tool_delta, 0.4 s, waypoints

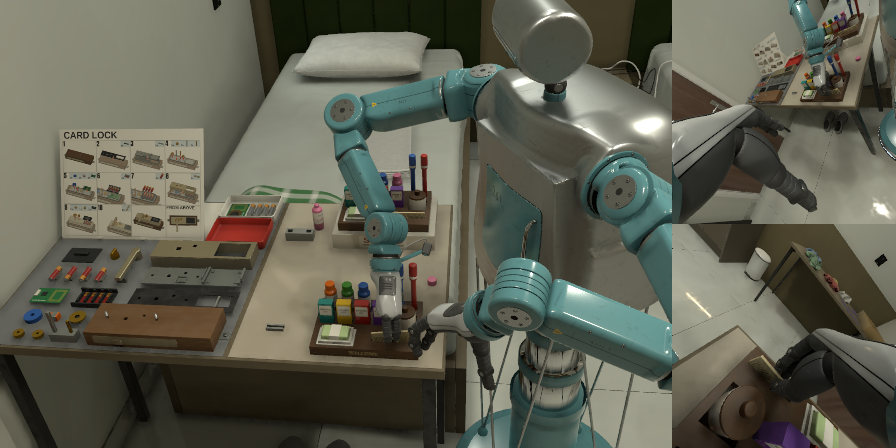R 26 1006 1081, -4 100 3, -11 3 -99, 2, tips 15 36 124, 24 53 125, 7 53 126. L 107 753 737, -1 100 0, 72 1 -69, 96, tips 15 12 123, 21 -106 124, 4 -106 125. Base. Camera 1854, -5 55 83, 100 9 0

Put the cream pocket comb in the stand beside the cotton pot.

R500502488512484498499t500504499i499498499m500498499 L500500500
